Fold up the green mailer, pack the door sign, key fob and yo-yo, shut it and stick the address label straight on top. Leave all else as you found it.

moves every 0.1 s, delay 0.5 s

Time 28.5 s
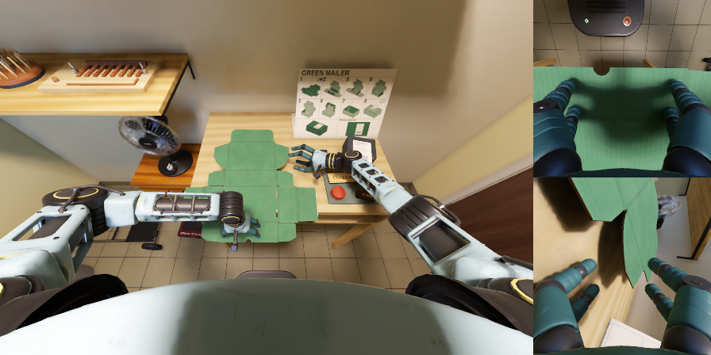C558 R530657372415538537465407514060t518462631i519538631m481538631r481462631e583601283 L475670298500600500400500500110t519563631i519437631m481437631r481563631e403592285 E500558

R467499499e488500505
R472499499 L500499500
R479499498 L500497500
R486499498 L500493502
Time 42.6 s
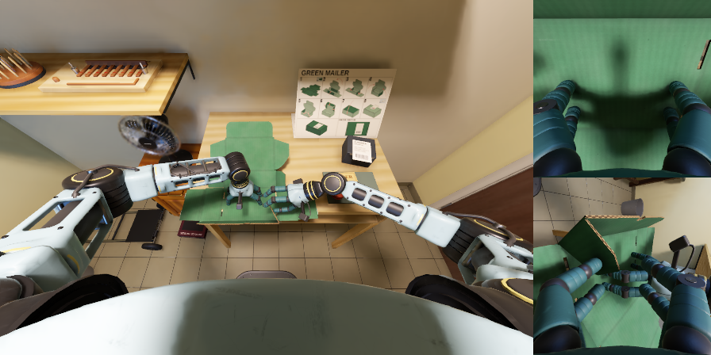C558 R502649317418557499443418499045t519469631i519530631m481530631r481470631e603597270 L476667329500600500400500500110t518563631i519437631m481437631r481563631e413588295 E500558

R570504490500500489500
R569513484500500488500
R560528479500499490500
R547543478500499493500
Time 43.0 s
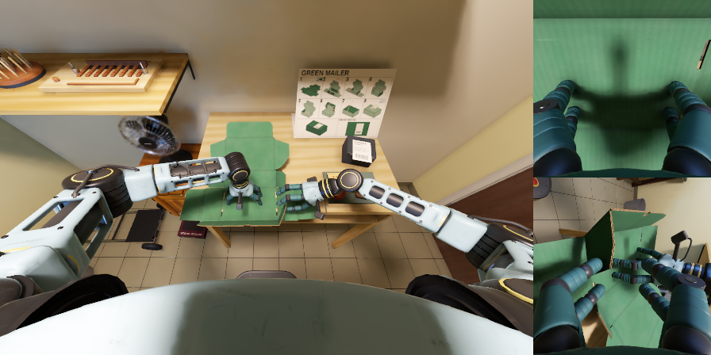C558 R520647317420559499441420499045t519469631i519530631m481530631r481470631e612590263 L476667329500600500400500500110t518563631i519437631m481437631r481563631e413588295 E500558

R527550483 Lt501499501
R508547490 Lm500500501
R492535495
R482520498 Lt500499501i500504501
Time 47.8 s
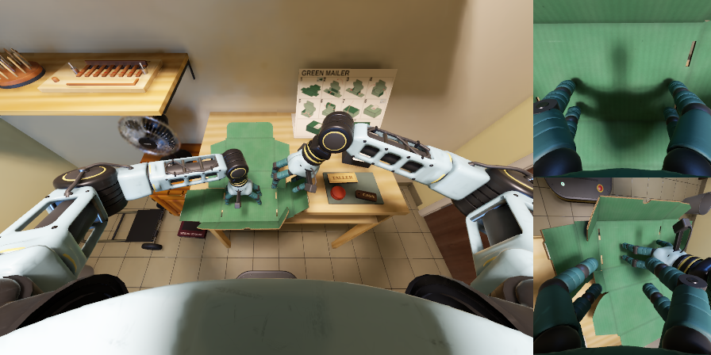C558 R513622322460591499409460498072t519455634i519543634m481543634r481457634e602578286 L476663328500600500400500500110t519563631i519437631m481437631r481563631e411586294 E500558

R498502499500500498500t500505500i500495500m500495500r500505500 L497498497t500495500i500506500m500506500r500494500
R488515500500500488500i500495500m500495500 L484488490501501497500t500489500i500512500m500512500r500488500e478490493
R476529503501500477500i500495500m500495500 L468478484501503494500t500489500i500512500m500512500r500488500
R463537508501500471500t500504500i500496500m500496500r500504500 L453473483501505489500t500490500i500511500m500511500r500488500
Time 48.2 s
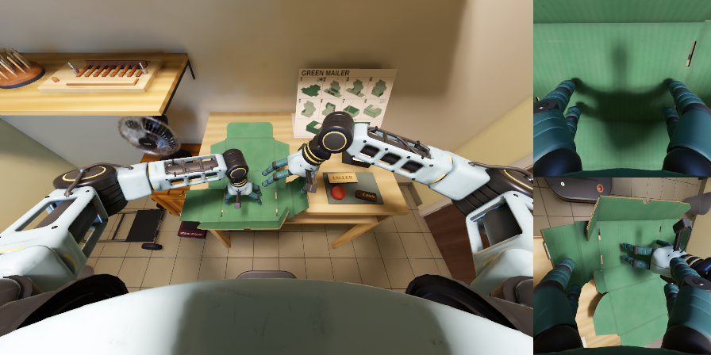C558 R513622322460591499409460498112t519434631i519565631m481565631r481435631e602578286 L476663328500600500400500500110t519563631i519437631m481437631r481563631e411586294 E500558

R457536513501500472500t500503501i500494502m500494502r500506502 L444474487500507486500t500490500i500511500m500511500r500489500
R457535514502500478500t500512502i500482503m500482503r500518503 L440480493501508483500t500489500i500512500m500511500r500488500
R463536513502500484500t500503500i500495501m500495501r500505501 L438486500502509480500t500490500i500511500m500511500r500488500
R471542509t500509501i500486501m500486501r500514501 L436491512504511475500t500490500i500511500m500511500r500489500
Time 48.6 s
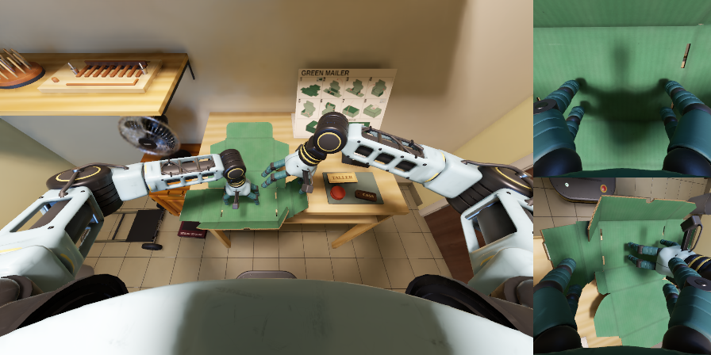C558 R510626322469595499405469498106t519439631i519561631m481561631r481440631e595579291 L472660326503600501400503501091t519553632i519446631m481446631r481554631e404584292 E500558

R479548505501501495500t500495498i500508497m500508497r500491497 L434493525508513470500t500489500i500511500m500511500r500489500
R485554503r500491498 L439495540513513466500t500494499i500510499m500510499r500490499
R488556501501500500500e475518493 L449498550517512464500t500497500i500504500m500504500r500496500
R492547500i500506499m500506499 L468510556520511466500t500493498i500511498m500511498r500489498
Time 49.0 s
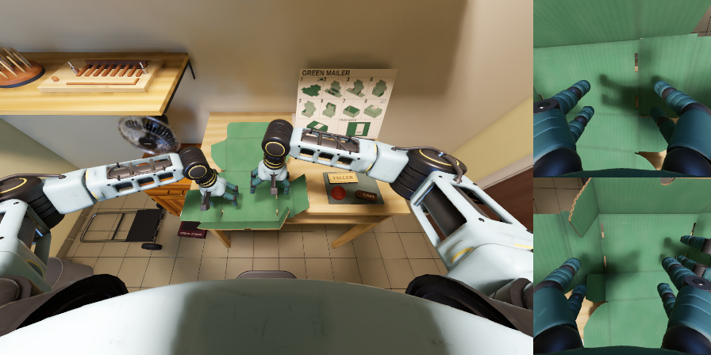C558 R498639327496600499400496498086t519447633i519550634m481550634r481451634e573581301 L455653323521598501403521510067t519541632i519458631m481458631r481542631e387576277 E500558

R496537500 L488524558521509468500t500484496i500522494m500522494r500478494
R499527499 L507530547519507474500t500495499i500507499m500507499r500493499
R501521499 L522525530514505482500t500504501i500494501m500494501r500507501
R501516498 L532516513509505490500r500513503
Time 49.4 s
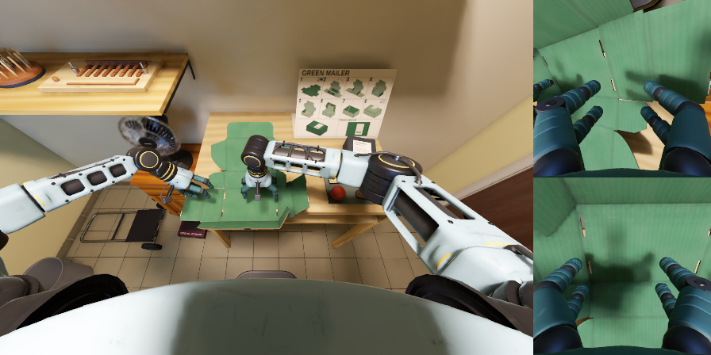C558 R491655329501600499400501499096t519443631i519555631m481555631r481444632e561586301 L435651334555584504419552527048t519533631i519469631m481469631r481531631e380573267 E500558

R501511498 L539507501504505496500e518510512
R501509498 L535496490502506499500
L526485479500508500500
Rr500501500 L521476473500509500500
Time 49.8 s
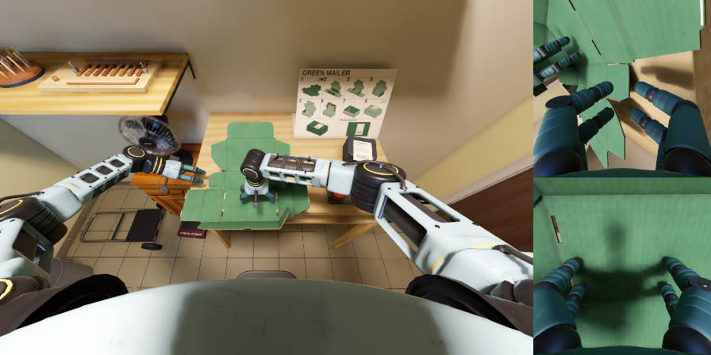C558 R490666329500600500400500499100t519442631i519558631m481558631r481442631e558590298 L434658350579560512442567546030t519525630i519479629m481479629r481520629e393588276 E500558

Rt500500501 L523472471500510500500
L531474475500508500500
R502509498 L538479482
L542487490e500497503
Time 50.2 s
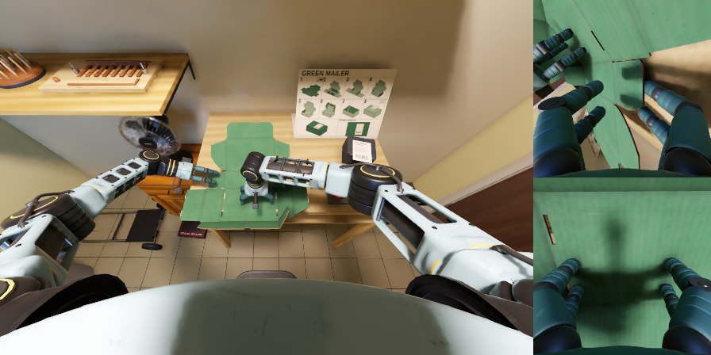C558 R489667330500600501400500499100t519442631i519558631m481558631r481441631e556591299 L444659350581557509447567552045t519531631i519470631m481470631r481530631e394590278 E500558

Rr500502500 L541494497e506501509
Rt500501500 L520492497r500496499
Rt500502500 L488483492r500496500
Ri500501500m500501500r500502501 L461480483498499500500
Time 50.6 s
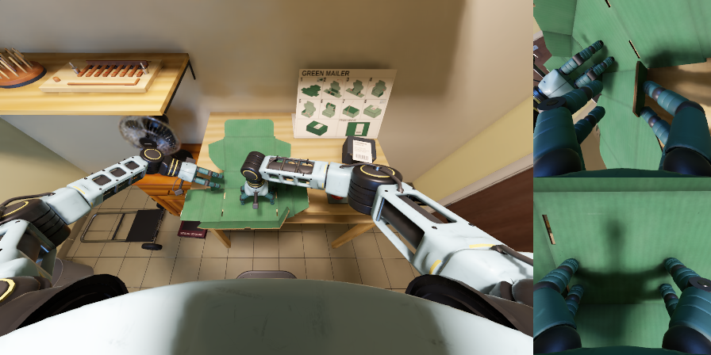C558 R490667330500600500400500499100t519441631i519557631m481557631r481441631e557590299 L453651341582558502451567557045t519531631i519470631m481470631r481533631e389585274 E500558

Rt500501501r500502501 L450485473496498499500
Rt500501501 L450494462491494499500r500500501
L454502451485491499500r500501500
L460507445481488500500
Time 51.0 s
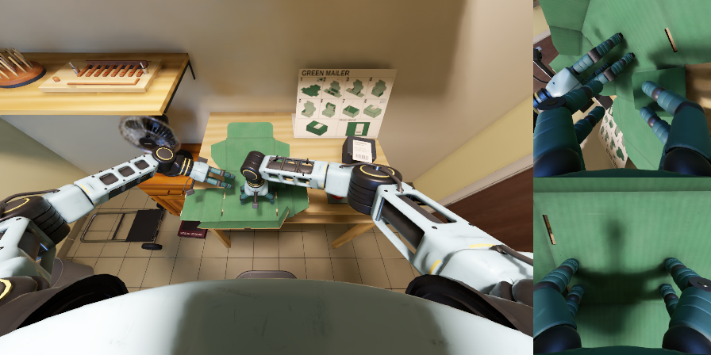C558 R489667330500600500400500499100t519442631i519558631m481558631r481442630e556590299 L460647340582558502452567557045t519531631i519470631m481470631r481531631e388584274 E500558

L467512444479487500500
L477511455483489500500r500501500
Rt500502501 L488507472489493499500
Ri500501501
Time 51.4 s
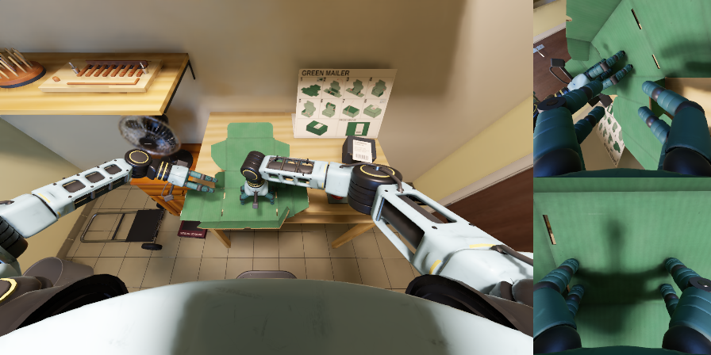C558 R490667330500600500400500499100t518442631i519558631m481558631r481442631e556590299 L444644329582557502449571548045t519531631i519470631m481470631r481529631e379577263 E500558

L499501497
hold
Rr500502501
hold
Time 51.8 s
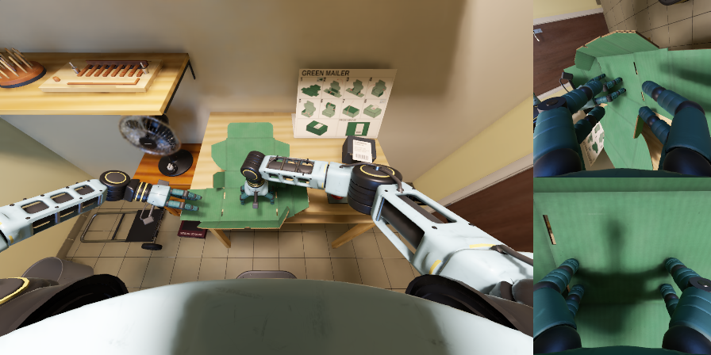C558 R490667330500600500400500499100t518442631i519558631m481558631r481442631e556590299 L435647313582557502444579527045t519531631i519470631m481470631r481530631e374570254 E500558

hold
Ri500501500 L501500501
L501501501
hold
hold
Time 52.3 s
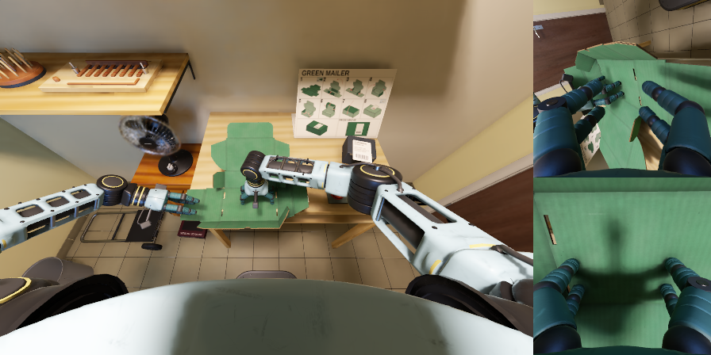C558 R490667330500600500400500499100t518442631i519558632m481558631r481442631e556590299 L435648313582557501445579525045t519531631i519470631m481470631r481530631e374570253 E500558

Rt500502500
hold
Rm500500501
Ri500501500 L500503494498499500500
L499518472490493500500
L499532452483488500500
L502535449482487500500
L509529459486490500500
L526519476
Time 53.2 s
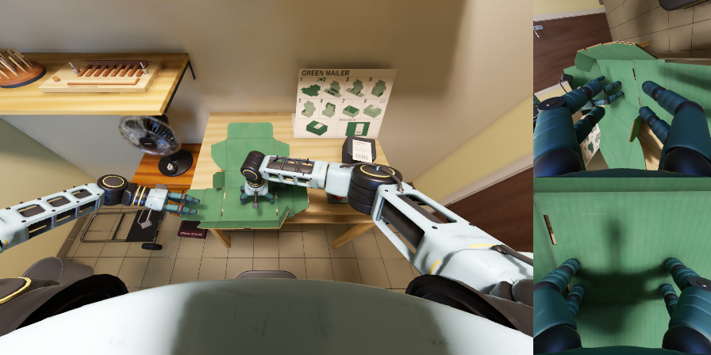C558 R490667330500600500400500499100t518442631i519558631m481558631r481442631e556590299 L434648313582557501445579525045t519531631i519470631m481470631r481530631e374570253 E500558

Rt501502501m500500499 L538509490496498500500e503508507
L535495508e503506510
Ri500500499 L524482523
L518476532
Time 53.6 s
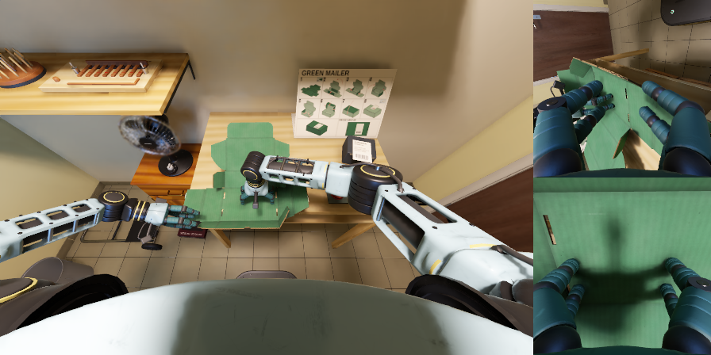C558 R490667330500600501400500499100t518442631i519558631m481558632r481442631e557590299 L435657300582557502443582506045t519531631i519470631m481470631r481530631e373570250 E500558

Rm500499500 L520475534
Rr500503501 L528477532
L535480528r500497499
Ri500500501m500500501 L538485522
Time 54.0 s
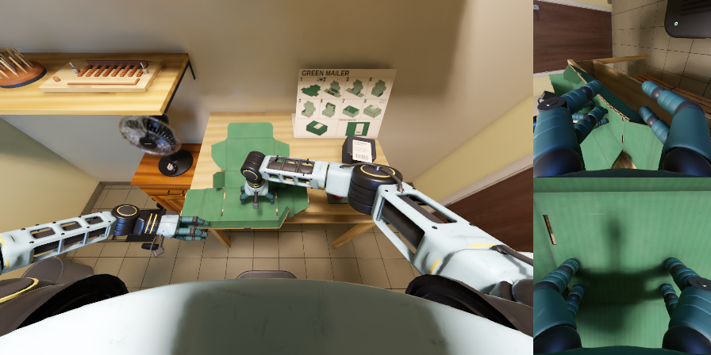C558 R490667330500600500400500499100t519442631i519558631m481558631r481442631e556590299 L445659297582557501443582499045t519531631i519470631m481470631r481531631e374572252 E500558

L538490515
Rt500502501 L533493510500500500500
L523494505
L494493501r500500501
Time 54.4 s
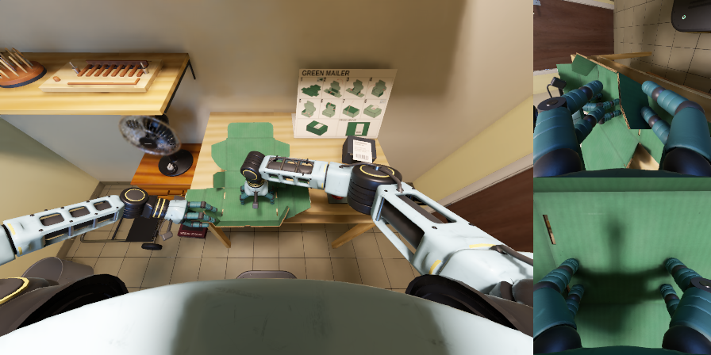C558 R490667330500600500400500499100t519442631i519558630m481558630r481441631e556590299 L452651308582557501443582499045t519531631i519470631m481470631r481533631e376574257 E500558

L465492499
L440494500500500501500t500499500
Rr500503500 L429497503500500503500
L427500505500500506500
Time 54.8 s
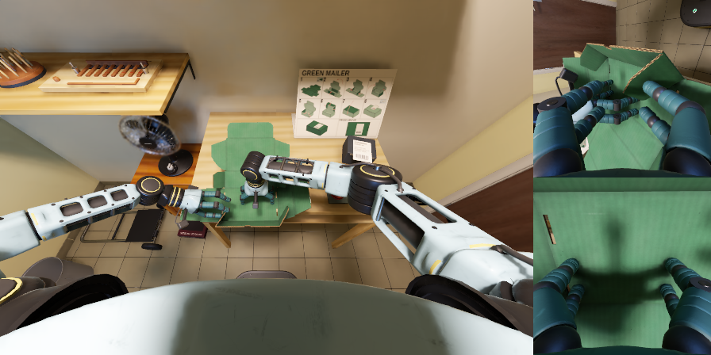C558 R490667330500600500400500499100t519442631i519558631m481558631r481442631e556590299 L463648313582557501443582500046t519532631i519470631m481470631r481530631e378577261 E500558

Rt500502500 L428505504500500509500
Ri500500501 L430511496500500511500
L433521487500500512500
L444535480500500510500
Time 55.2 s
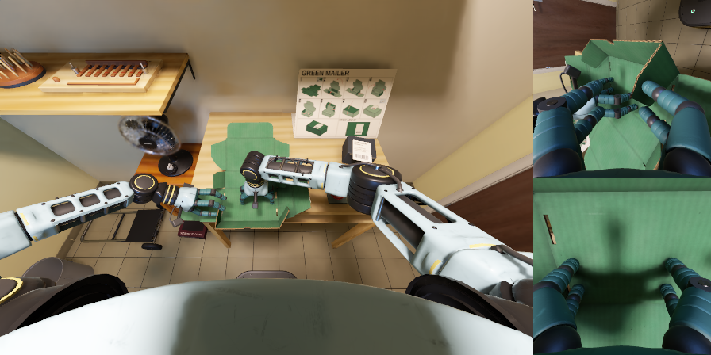C558 R490667330500600500400500499100t519442631i519558631m481558631r481442631e556590299 L452646313582558501442582499045t519531631i519470631m481470631r481530631e375572256 E500558

L459546479
Rm500499501 L478546484e505516508
Rr500501501 L492539491e506517511
Rt500502501m500499500 L502527497
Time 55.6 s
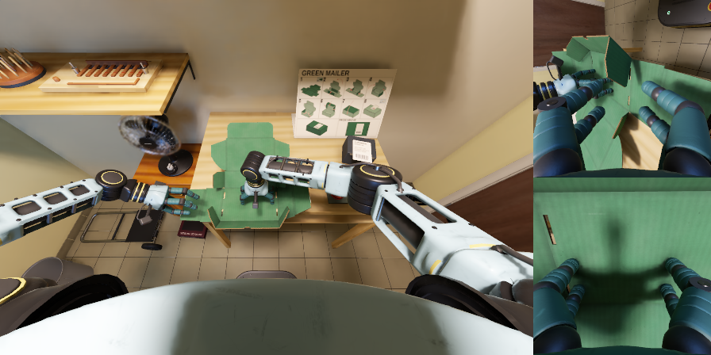C558 R490667330500600500400500499100t519442631i519558631m481558631r481443631e556590299 L428648313576565501435576499045t519530631i519470631m481470631r481530632e373567252 E500558

L509518500
L515509501
Rr500501501 L521504500
L524501500
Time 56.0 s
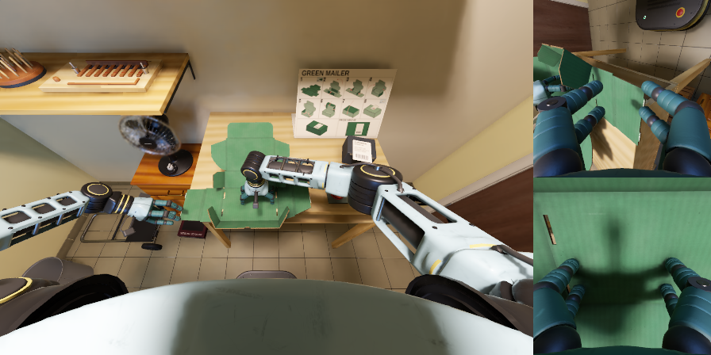C558 R490667330500600500400500499100t519442631i519558631m481558631r481443631e557590299 L415662307572570501430572499045t519530631i519470631m481470631r481530632e374571253 E500558

L524495501
L518477504500500497500
Rt500503501i500500499 L514457508500500494500
L513444511500500491500
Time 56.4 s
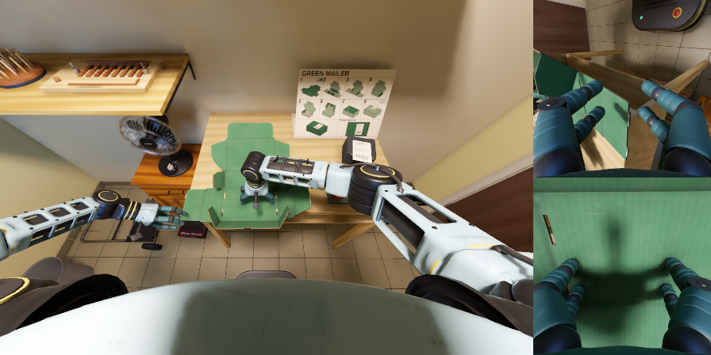C558 R490667330500600500400500499100t519442631i519558631m481558631r481442631e557591299 L418668307571570501430571499045t519530631i519470631m481470631r481530632e375573255 E500558

L518440512500500489500r500500499
Rr500501501 L526441513500501488500
L534445513500501488500
Ri500500501 L543451513500501488500
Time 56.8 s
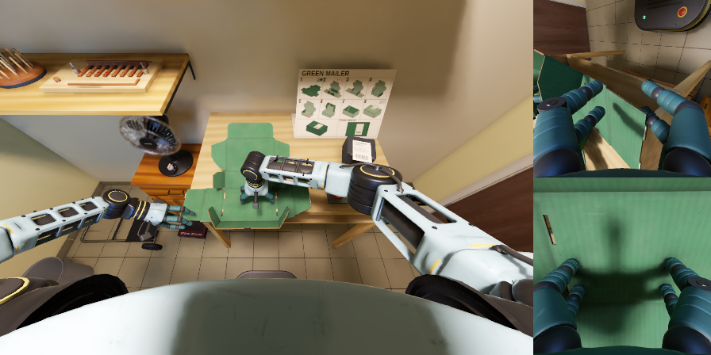C558 R490667330500600500400500499100t519442631i519558631m481558631r481442631e556591299 L425664308572569501431572499045t519530631i519470631m481470631r481530632e375571254 E500558

L550459514500500487500
L557471514500500487500r500499500
Rr500500501 L560481514500500487500
Rr500500501 L559490513500500488500e510522522
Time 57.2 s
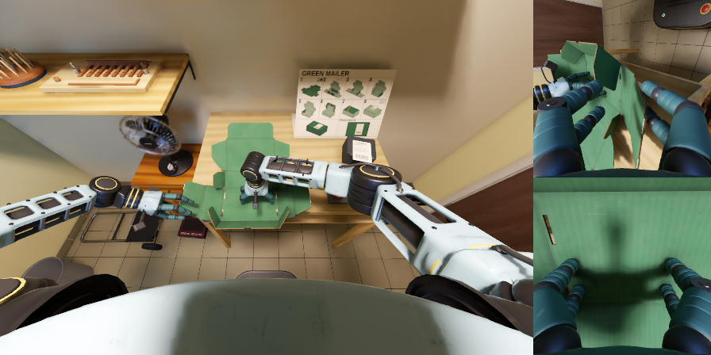C558 R490667330500600501400500499100t519442631i519558630m481558631r481442631e556590299 L431645312579561501439579499045t519530631i519470631m481470631r481532631e373566252 E500558

Rr500500501 L547495511e510518521
Rr500500499 L512494505500500500500
Rm500500501 L480489499500500509500
L465483496500500519500
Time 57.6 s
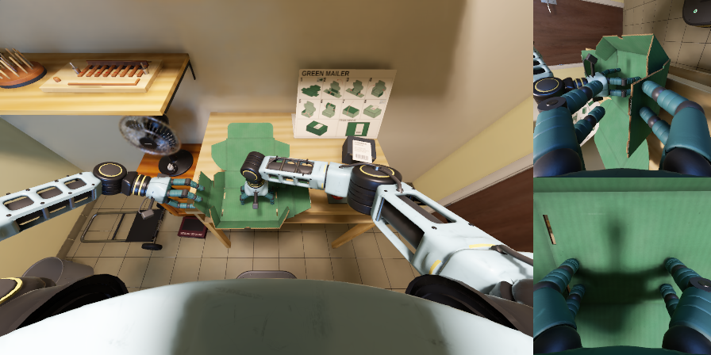C558 R490667330500600501400500499100t519442631i519558631m481558631r481442632e556590299 L447632316587550501450587500045t519531631i519470631m481470631r481531631e374569255 E500558

L470478497500500527500
L487476501499500535500
L500479507499500541500
L506492514500500544500
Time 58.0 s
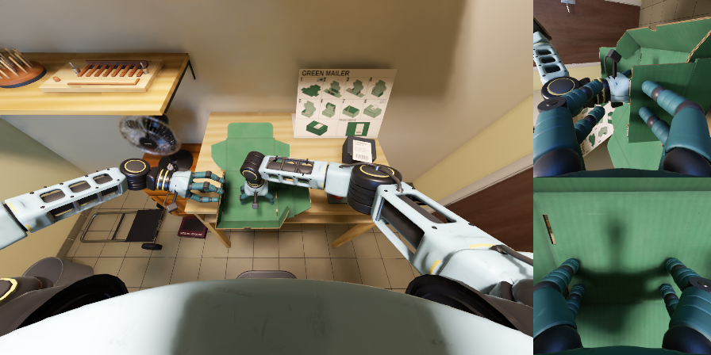C558 R490667330500600501400500499100t519442631i519558631m481558631r481442631e556590299 L459629319590544501456590499045t519531631i519470631m481470631r481531631e375570258 E500558

L506507519501499544500
Rm500501500r500500501 L502521524501499543500e526515556
Rm500500499 L499528525501499539500
L499522519501499528500
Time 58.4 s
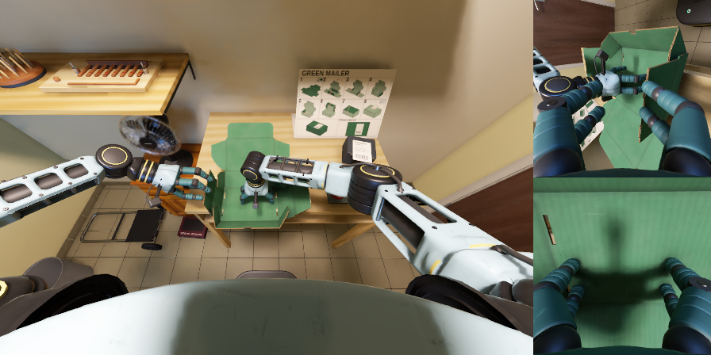C558 R490667330500600500400500499100t518442631i519558631m481558631r481442631e557590299 L450623318573569500431573499045t519530631i519470631m481470631r481531631e374563257 E500558

Rt501502500
hold
L500501500
Rm500500501
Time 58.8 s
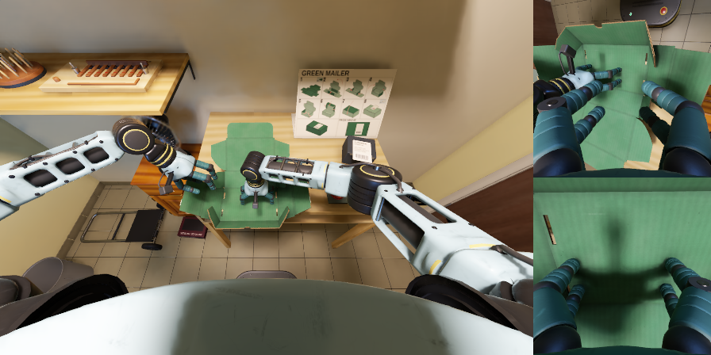C558 R490667330500600500400500499100t518442631i519558631m481558631r481442631e556590299 L451626324532595499405532499045t519530631i519470631m481470631r481530631e381568273 E500558

Rt500501501
hold
hold
L501501499
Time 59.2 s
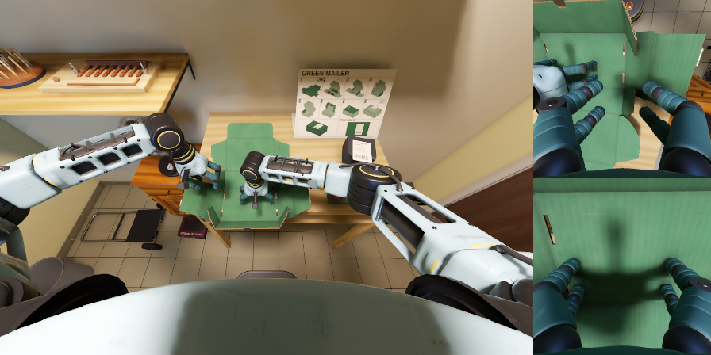C558 R489667330500600500400500499099t519443631i519558631m481558631r481442631e556590299 L450631327514599500401514499045t519530631i519470631m481470631r481530631e384569278 E500558

hold
Rt499501500
Rr500500499
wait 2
L503501497500500501500t500502500i500498500m500499500r500501500
Rt500500501 L512507480500500505500t500505500i500495500m500495500r500505500
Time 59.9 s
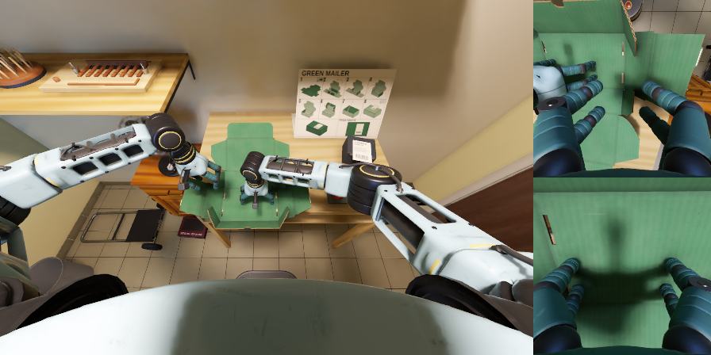C558 R489667330500600500400500499100t519442631i519558631m481558631r481442631e556590299 L450631327514599500401514499045t519530631i519470631m481470631r481530631e384570278 E500558

Rr500500501 L523514461500500509500
L529521447500500511500
Rr500501501 L529525440500500510500
L525530436500500507500
Ri500501500 L520534434
L516538436
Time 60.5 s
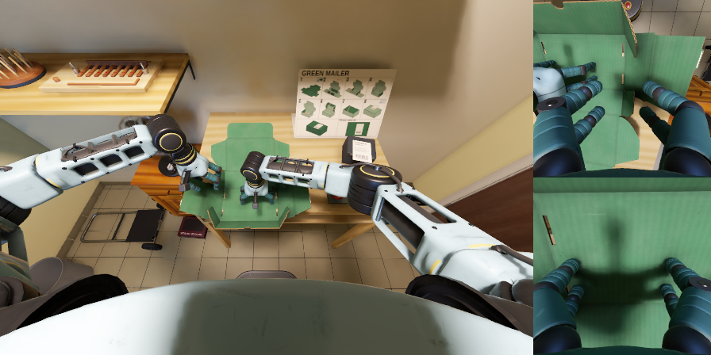C558 R490667330500600500400500499100t519442631i519558631m481558631r481442630e556591299 L452632324511599500401511499050t519533631i519468631m481468631r481532631e385571279 E500558

L512541444e505522492
L509543468
L505540495
L503524516
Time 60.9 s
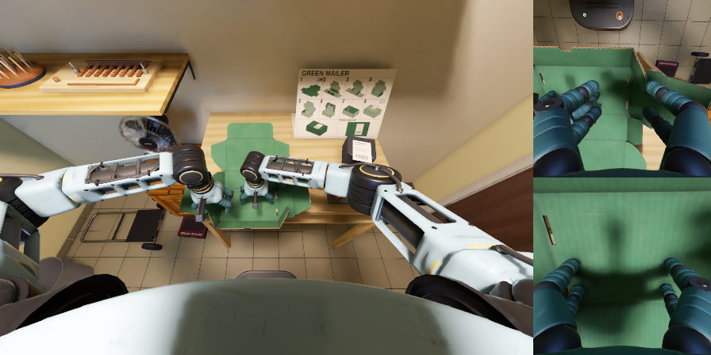C558 R489667330500600500400500499100t519442631i519558631m481558631r481442631e556590299 L460641305501600501400501498054t519535631i519465631m481465631r481535631e388577280 E500558

Rm500501499r500501500 L502507526
L501493527
Ri500501500 L500486522
L496480508
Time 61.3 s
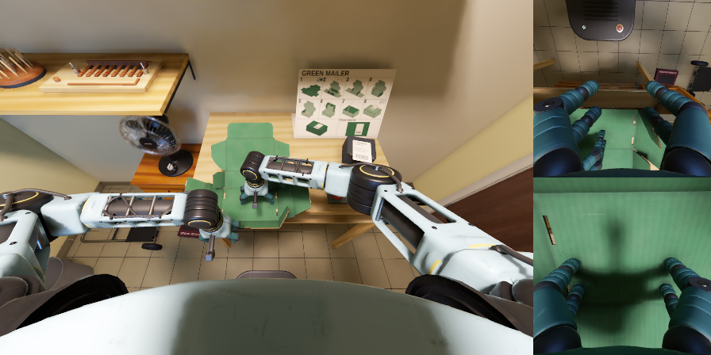C558 R489667330500600500400500499100t519442631i519558631m481558631r481442631e556590299 L464655289500600501400500498054t519535631i519465631m481465631r481535631e391584279 E500558

L491474497500500500500m500499500
Rt500500499r500501500 L486465502
Ri500501500 L482459517
Rm500500501 L477464539
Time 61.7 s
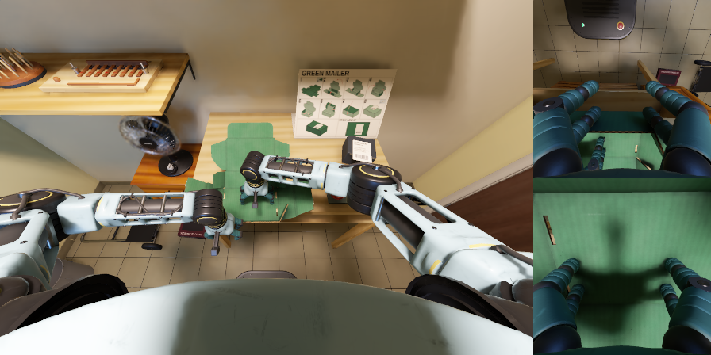C558 R489667330500600500400500499100t519442631i519558631m481558631r481442631e556590299 L464657296500600500400500499054t519535631i519465631m481465631r481535631e392584281 E500558

L474475557
L472488570499503496500
Rt500499501i500501501r500501501 L473496576499507492500
L476503575500511486500e502494506
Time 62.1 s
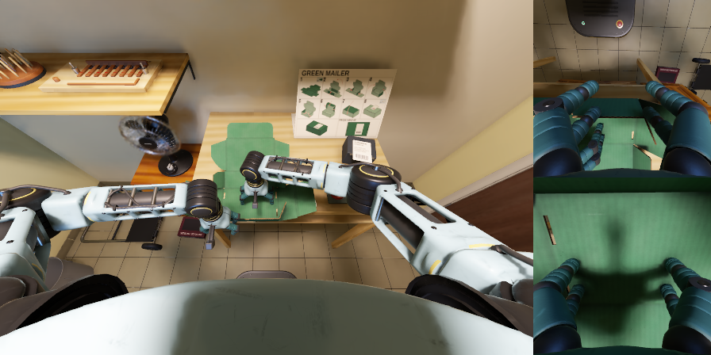C558 R489667330500600500400500499100t519442631i519558631m481558630r481442631e556590299 L461648297501600501400501499054t519535631i519465631m481464631r481535631e388578279 E500558

L479509569500513483500
L486515553501510486500
L493520535
L499527519
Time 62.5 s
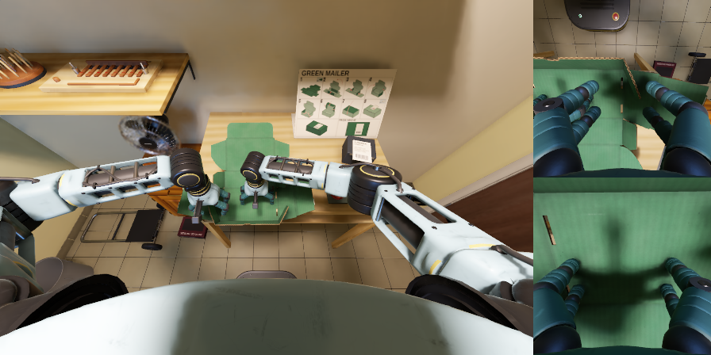C558 R489667330500600500400500499100t519442630i519558631m481558631r481442631e556591299 L453640316503600499400503500054t519535631i519465631m481464631r481535631e386573279 E500558

L502532509
L503526504
hold
Ri500502499
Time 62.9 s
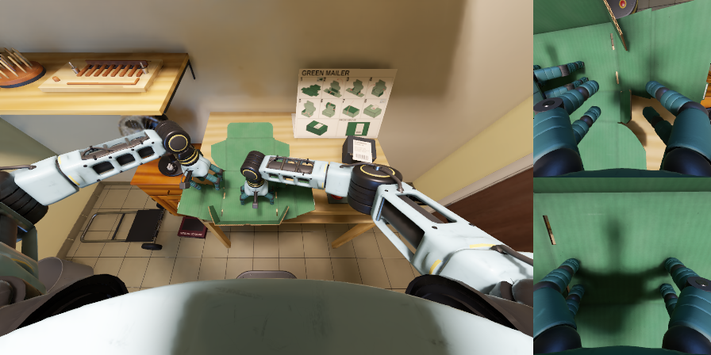C558 R490667330500600500400500499100t519442631i519558632m481558631r481442631e557590299 L447643336519598496403519513054t519535631i519465631m481464631r481535631e389574282 E500558

L501501499500500500500
hold
hold
Lt500519500m500510501r500491501
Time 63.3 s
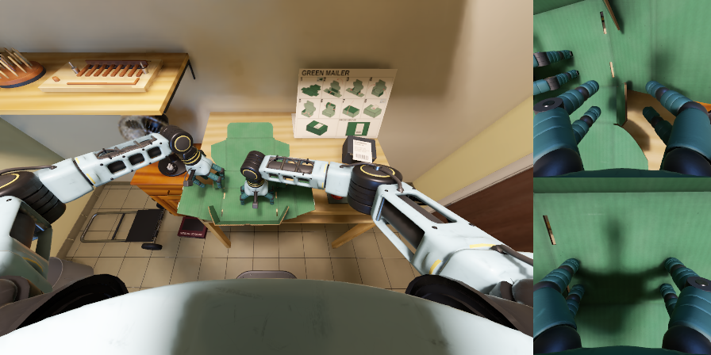C558 R489667330500600500400500499100t519442631i519558632m481558631r481442631e556590299 L447652340520598497403520514054t519535631i519465631m481464631r481535631e391577283 E500558

Lm500511500r500488499
Lt500517500m500514498r500486498
Rt499499500 Lt500509499m500514497r500486497
Lt500505500m500513497r500488498
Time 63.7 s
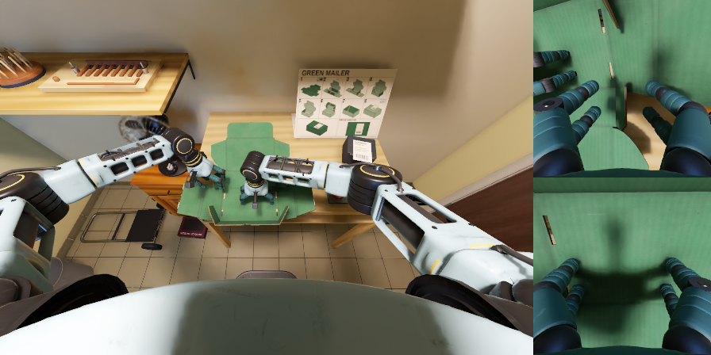C558 R489667330500600500400500499100t519442631i519558631m481558631r481442631e556590299 L447653340520598497403520514054t519535631i519465631m481464631r481535631e391577284 E500558

Lm500511498r500490498
Rm500500499 Lm500510498r500490498
Lm500509498r500490498
Rr500502501 Lm500509498r500491498
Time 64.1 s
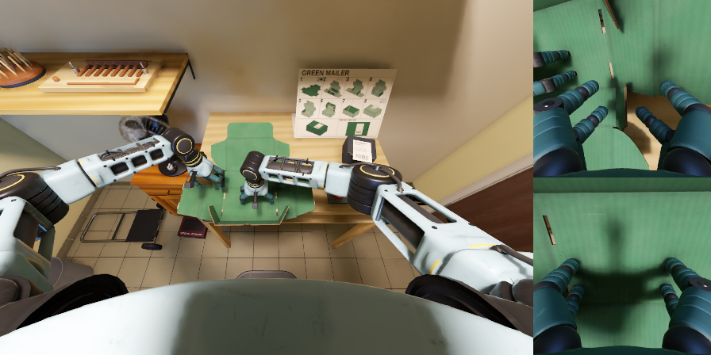C558 R489667330500600500400500499100t519442631i519558631m481558631r481442631e556590299 L447653340520598497403520514073t519554631i519465631m481477630r481522630e391577284 E500558

Lm500509498r500491498
Lm500509498r500491498
Lm500510497r500490497
Rt500500499m500500501r500502500
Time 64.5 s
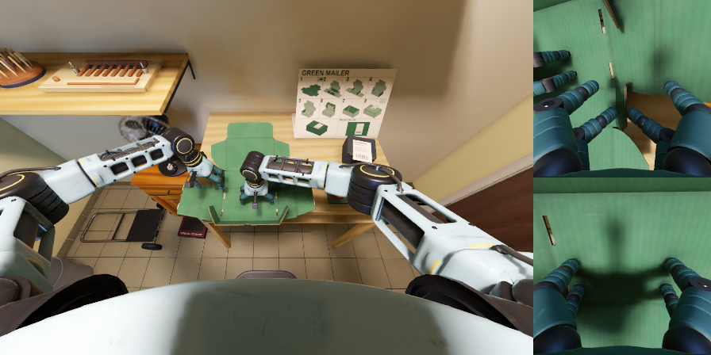C558 R489667330500600500400500499100t518442631i519558631m481558631r481442631e556590299 L447653340520598497403520514076t519557631i519465631m481489628r481511628e391577284 E500558

hold
L503500496500497501500
L506500487500493504500
Rt500500501i500501501m500499501r500502501 L509500478500489507500
L512502473499486508500
Rt501500501 L513505472499485508500
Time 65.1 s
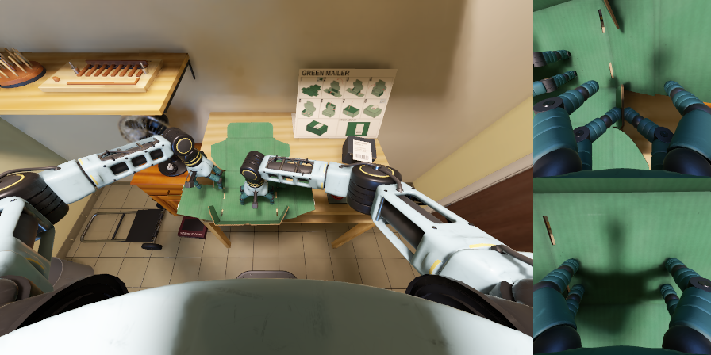C558 R490667330500600500400500499101t518442631i519558631m481558631r481442631e556590299 L447652340520598497403520514076t519557631i519465631m481493628r481507628e391577284 E500558

L513508474499485508500
Rr500502501 L511511477499486508500
L510512480499487507500
L509512483499489506500
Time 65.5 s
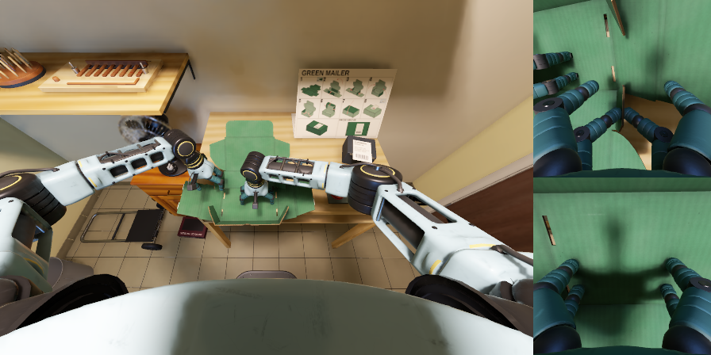C558 R489667330500600501400500499101t518442631i519558631m481558631r481442631e556590299 L449652336516599499401516506076t519557631i519465631m481493628r481508629e390577282 E500558

Ri500501500 L508513486499491505500
Ri500500499m500499500 L507511490500493504500
hold
hold
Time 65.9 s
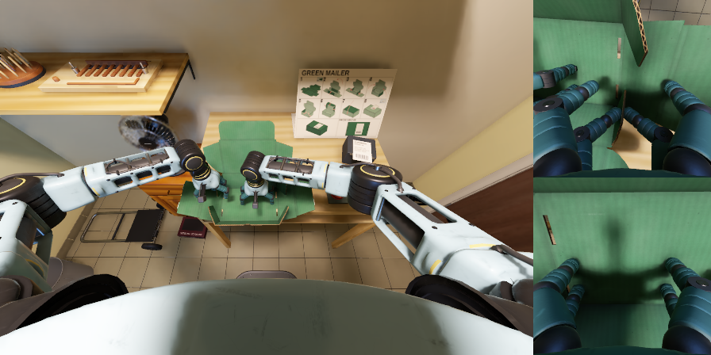C558 R489667330500600500400500499101t519442631i519559631m481558631r481442631e556590299 L452655328507600500401507489076t519557631i519465631m481493628r481508629e391579282 E500558

hold
hold
Ri500500501 L500501499499500500500
Lt500487500i500509501
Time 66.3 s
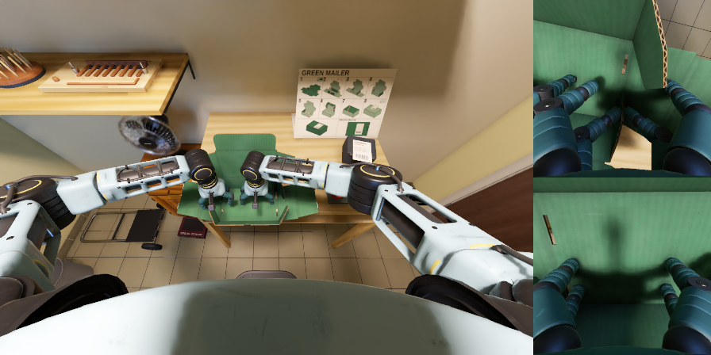C558 R489667330500600500400500499101t519442631i519558631m481558631r481442631e556590299 L455658323501600501402501479076t519557631i519465631m481493629r481507629e393581283 E500558

Lt500473502i500511500
Li500514498
Rr500503501 Lt500477499i500514497
Lt500479498i500513497
